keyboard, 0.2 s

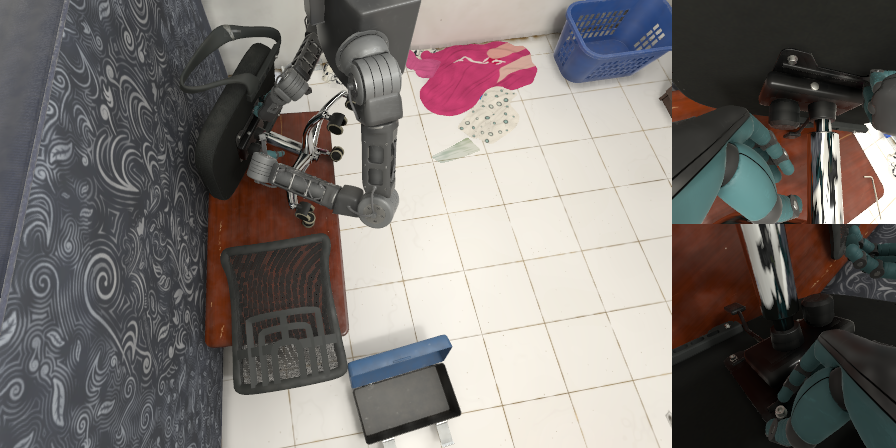R -256 1151 861, -57 50 66, -33 59 -73, 10, tips 15 29 124, 15 65 125, 7 43 74, -10 40 66. L -190 1173 675, 53 62 58, 82 -55 -17, 22, tips 15 -29 124, 21 -66 126, 4 -66 125, -12 -66 122. Base. Camera 1839, 1 94 34, 100 -1 0

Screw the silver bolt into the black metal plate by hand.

R> r1 s1 i2 l1
